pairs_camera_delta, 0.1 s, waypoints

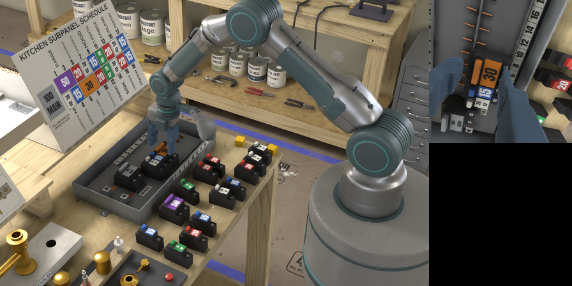R -136 18 1785, -1 78 62, 87 31 -38, 57. Base. Camera 2065, 0 -79 -62

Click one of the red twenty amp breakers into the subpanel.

position x=+28 y=-14 z=-16 rotation rx=-0.1 ry=+0.3 rz=-0.4 | base forward=+0 left=+1 turn_left=+0.0
